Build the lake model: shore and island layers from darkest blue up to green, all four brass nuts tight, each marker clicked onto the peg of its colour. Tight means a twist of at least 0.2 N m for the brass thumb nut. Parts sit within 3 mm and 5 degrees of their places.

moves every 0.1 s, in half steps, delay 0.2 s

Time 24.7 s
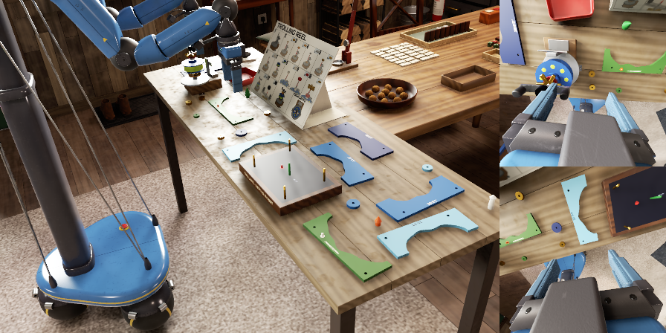C533 R475649596500600500531500405094e399615590 L435658712500600500532500405094e358618696

hold
L500490500
L500474500
L499468509
L497474522
L495484550
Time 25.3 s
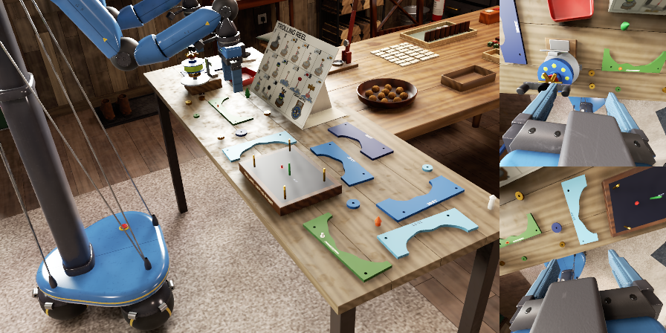C533 R475649596500600500531500405094e399615590 L435654713500600500532500405094e359617697

L491492579
L489498597
L484498603
L477500603
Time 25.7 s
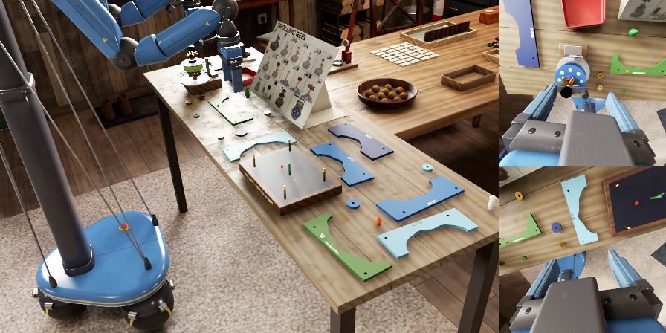C533 R475649596500600500531500405094e399615590 L433652728500600500532500405094e361616703

L471500602
L462500597
L454502595502500501474
L452508591
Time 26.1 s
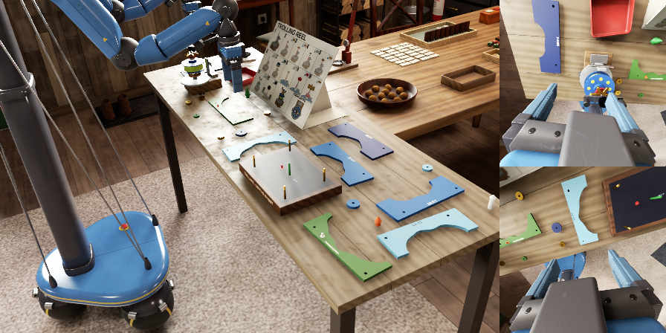C533 R475649596500600500531500405094e399615590 L425652754500600499531500405094e360614712

L451516588501498498500
L452536569501494498500
L458560546502488501500
L467564526502486501500
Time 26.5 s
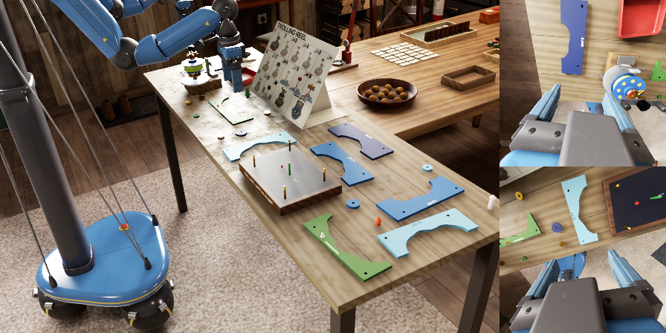C533 R475649596500600500531500405094e399615590 L415657769500600500533499406068e356614718

L478548514500490500500
L488526506500494500500
L496510502
hold
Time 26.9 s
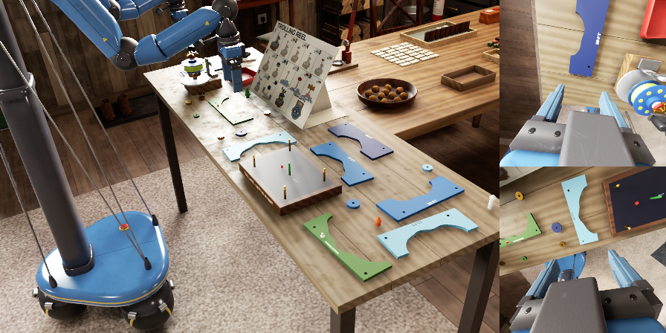C533 R475649596500600500531500405094e399615590 L410667774500600499541500409068e353615719

hold
hold
R498504499 L498504499
R498518499e500518500 L498516499e498520499
R500534500e500536500 L500534500e498538499
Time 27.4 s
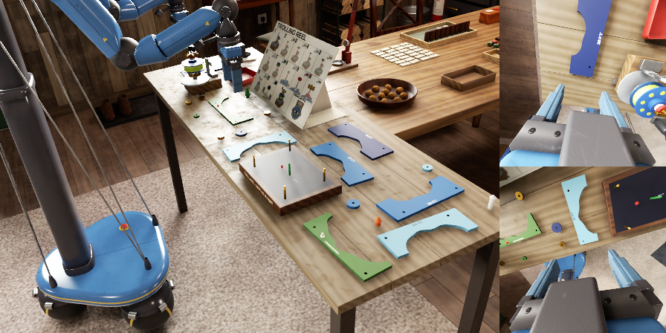C533 R475650596500600500531500405094e399615590 L410669774500600500541500409068e353615719

R500546500e500544500 L500546500e498544499
R502550501e497542501 L502550501e498542499
R500546500e497542501 L500546500e498542499
R500540500e500542500 L500540500e500542500
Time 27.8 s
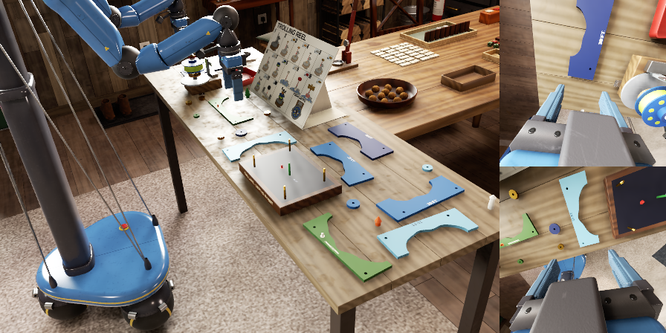C533 R475659596500600500531500405094e398624590 L410678774500600500541500409068e352624718

R500530500e503540499 L500530500e500542500
R500516500e503528499 L500516500e500530500
hold
hold
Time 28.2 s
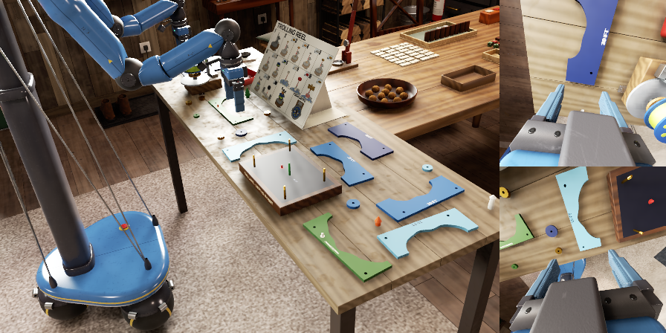C533 R475666596500600500531500405094e399632590 L410685774500600500541500409068e353632719

L498500499
hold
R498500499
B502500500
B508500500
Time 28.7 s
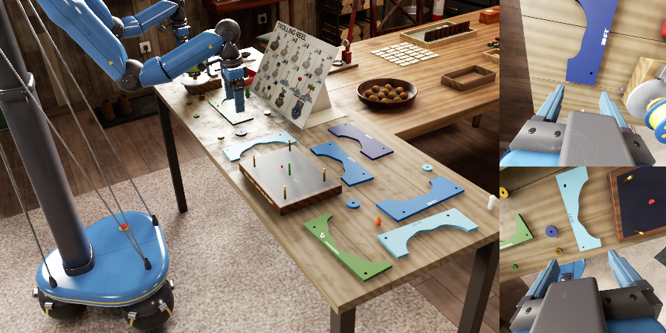C533 R475666596500600500531500405094e399632590 L410685774500600500541500409068e353632719

B515500500
B521500500
B526500500
B529500501
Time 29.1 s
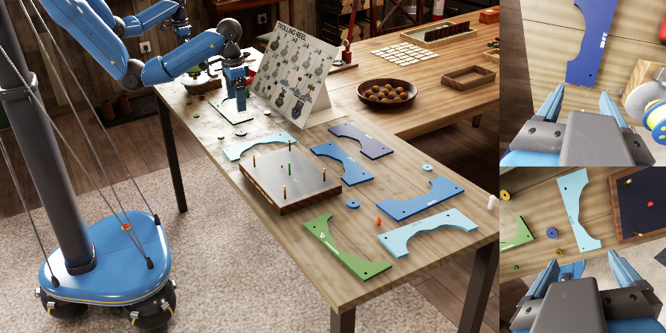C533 R478665597500600500531500405094e404632591 L414684775500600500541500409068e358632720

B529500501
B528500500
B526500500
B522500500
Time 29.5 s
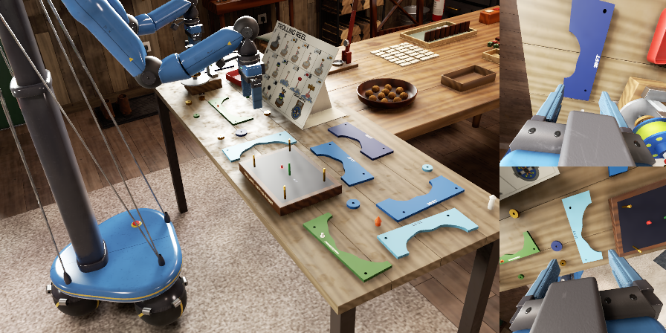C533 R491666602500600500532500405094e417632596 L426685779500600500541500409068e370632725

B516500500
B509500500
hold
hold
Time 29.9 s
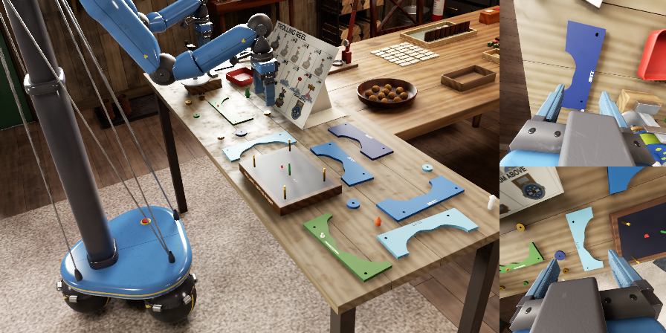C533 R500666605500600500532500405094e424632598 L435685782499600500541500409068e377632727

L491514496
L491536496
L492548497
L496546499
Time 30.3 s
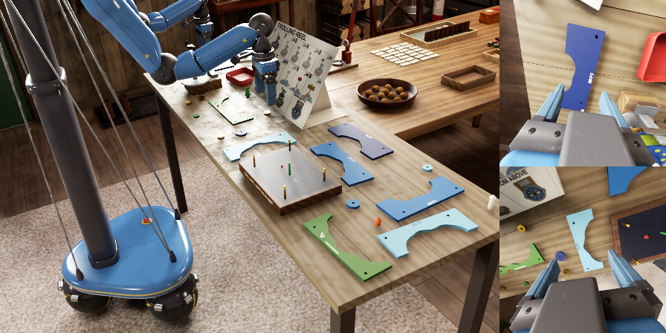C533 R499666604500600500532500405094e424632598 L433687781500600500541500409068e376633726

L497532498
L497514498
hold
hold
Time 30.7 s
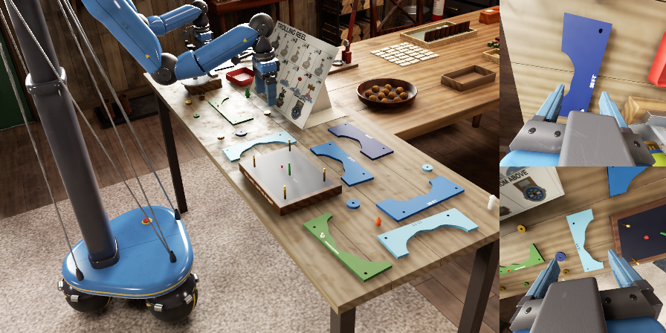C533 R500666605500600500532500405094e424632598 L433696781500600500541500409068e375633726

L500500500
hold
hold
hold
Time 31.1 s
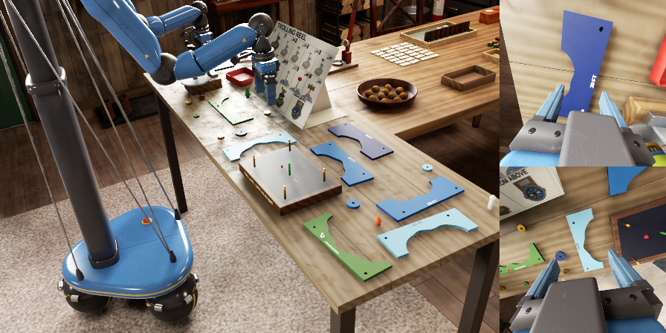C533 R499666604500600500532500405094e424632598 L432696781500600500541500409068e375633726

hold
hold
L502514501
L506530502501502498500
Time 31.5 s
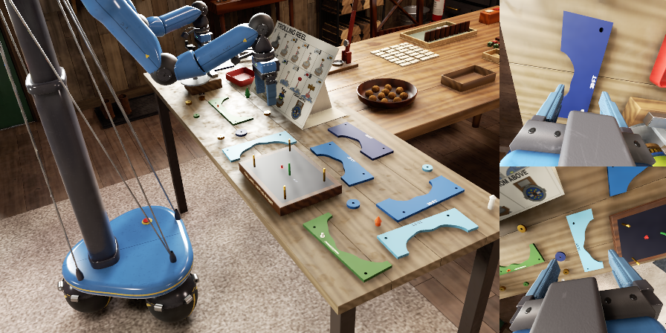C533 R499666605500600500532500405094e424632598 L433696781500600500541500409068e375633726

L506542502
L506544502
L504534501
L502520501
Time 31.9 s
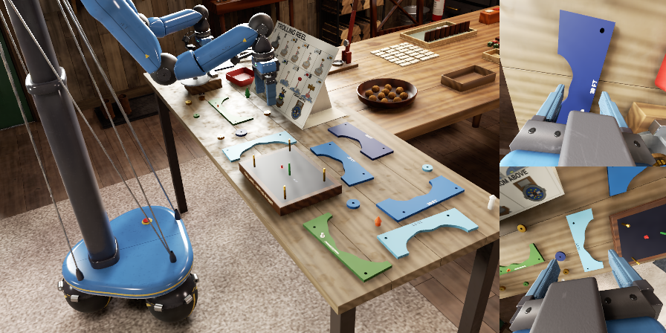C533 R499666605500600500532500405094e424632598 L434704781500600500540500408068e377632727

hold
hold
L498500499500500500460
L500500500500500500460
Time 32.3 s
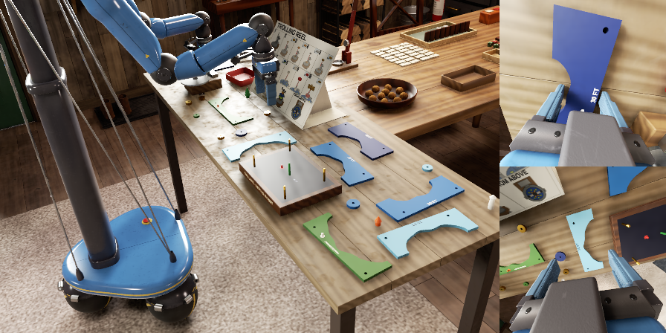C533 R499666604500600500532500405094e424632598 L434707782500600500540500408068e377632727

L500500500500500500460
hold
hold
L500498500500500500460
L500498500500500500490
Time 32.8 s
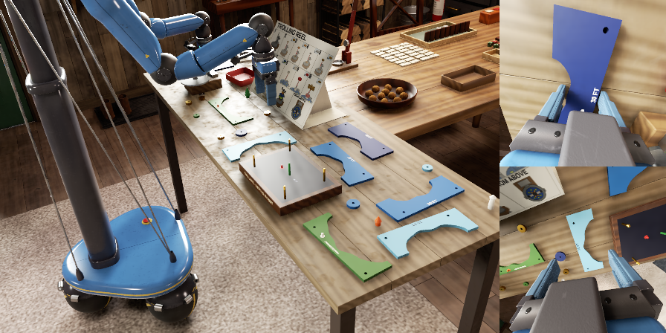C533 R499666605500600500532500405094e424632598 L434707782500600500540500408056e377632727

L500498500500500500490
L500500500500500500490
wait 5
L503482499
L511462498500498500500
L535448495500486500500
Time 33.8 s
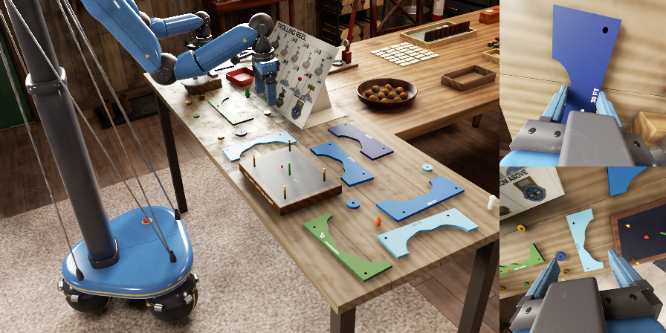C533 R499666604500600500532500405094e424632598 L434707782500600500540500408055e377632727

L561440493500472500500
L578436493500466500500
L588438493500466500500
L591440492500466500500
